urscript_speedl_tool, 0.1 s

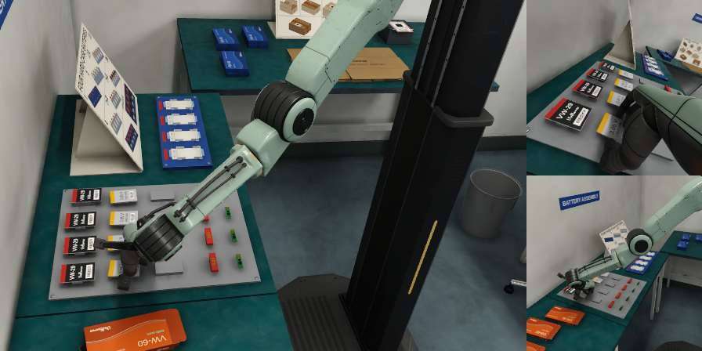R -223 903 843, -30 95 -3, -11 0 99, 31, tips 21 21 130, 22 91 132, 8 52 90, -13 48 80. Base. Camera 911, 6 59 81, 100 -9 0

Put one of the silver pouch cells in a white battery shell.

speedl(in_tool([0.000, 0.000, 0.000, 0.00, 0.00, 0.00]), a=5)
rq_move(187)
set_thumb([-0.001, 0.012, -0.015])
set_index([0.000, -0.010, -0.010])
set_middle([0.000, 0.000, 0.000])
set_ring([0.000, 0.000, 0.000])
set_base([0.000, 0.000, 0.00])
